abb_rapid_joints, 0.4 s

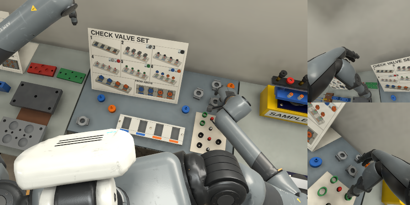R joints -37 52 0 125 18 -50 47, 384 -436 95, -1 0 -100, 95 -32 -1, 86, tips 17 -5 124, 28 97 125, 6 98 125, -13 40 67. L joints 84 46 -50 101 62 -97 65, 624 47 506, 0 0 -100, -100 0 0, 96, tips 17 13 122, 29 -106 123, 6 -107 125, -18 -107 121. Torso joints 797. Camera 24 -73 1032, 41 -9 -91, -21 -98 0
T_ROB_R: MoveAbsJ [-37.0,52.0,0.2,124.9,17.7,-49.9,47.1], vmax, fine, tool0;
T_ROB_R: g_MoveTo 85.6;
T_ROB_R: Set_thumb [17.0,-4.8,123.9];
T_ROB_R: Set_index [28.1,96.7,124.8];
T_ROB_R: Set_middle [5.6,97.9,124.6];
T_ROB_R: Set_ring [-13.1,40.1,66.7];
T_ROB_L: MoveAbsJ [83.8,45.8,-50.4,100.5,61.7,-96.8,64.6], vmax, fine, tool0;
T_ROB_L: g_MoveTo 96.0;
T_ROB_L: Set_thumb [16.9,12.6,122.0];
T_ROB_L: Set_index [29.1,-106.0,123.5];
T_ROB_L: Set_middle [5.6,-106.9,124.6];
T_ROB_L: Set_ring [-18.0,-107.0,121.0];
Set_torso [797.2];

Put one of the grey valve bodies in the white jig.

T_ROB_R: MoveAbsJ [-24.5,46.7,-6.7,111.5,11.0,-51.7,53.3], vmax, fine, tool0;
T_ROB_R: g_MoveTo 59.9;
T_ROB_R: Set_thumb [17.1,8.3,123.9];
T_ROB_R: Set_index [26.8,84.2,124.7];
T_ROB_R: Set_middle [5.6,86.1,124.6];
T_ROB_R: Set_ring [-13.0,40.2,66.9];
T_ROB_L: MoveAbsJ [83.7,46.0,-50.4,100.9,61.7,-96.8,64.7], vmax, fine, tool0;
Set_torso [798.3];
